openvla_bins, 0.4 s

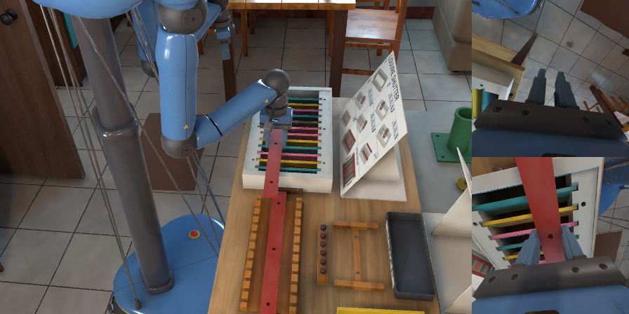R 125 -45 1570, 5 74 67, -99 -5 13, 40. L -39 -390 1909, 11 71 69, -12 -68 72, 20. Base. Camera 1118, -6 -75 -66

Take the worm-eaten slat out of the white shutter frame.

152 174 73 128 128 128 81 154 155 102 145 132 133 54 128 128 128
